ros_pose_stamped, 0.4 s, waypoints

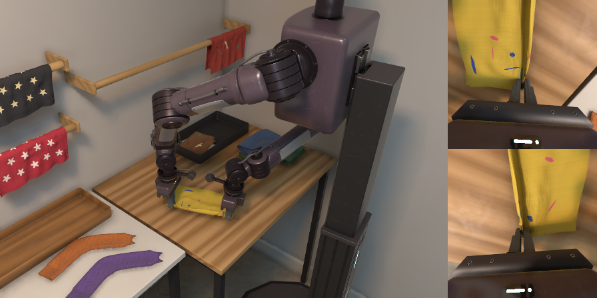R 268 91 818, 11 -2 -99, 28 -96 5, 5. L 474 151 818, -2 -6 -100, -28 96 -5, 7. Base. Camera -292 1059 1822, 44 -72 -54, -85 -53 3
right_pose: {position: {x: 0.2678, y: 0.0905, z: 0.8176}, orientation: {x: 0.988, y: 0.143, z: 0.055, w: 0.018}}
right_gripper: {position: 0.0046}
left_pose: {position: {x: 0.4744, y: 0.1515, z: 0.8182}, orientation: {x: 0.140, y: -0.990, z: 0.029, w: 0.013}}
left_gripper: {position: 0.0069}
base: {forward: 0.0000, left: 0.0000, turn_left: 0.000}

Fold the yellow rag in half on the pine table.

right_pose: {position: {x: 0.2676, y: 0.0920, z: 0.8172}, orientation: {x: 0.988, y: 0.143, z: 0.053, w: 0.021}}
right_gripper: {position: 0.0196}
left_pose: {position: {x: 0.4738, y: 0.1529, z: 0.8168}, orientation: {x: 0.141, y: -0.989, z: 0.029, w: 0.013}}
left_gripper: {position: 0.0219}
base: {forward: 0.0000, left: -0.0001, turn_left: 0.000}
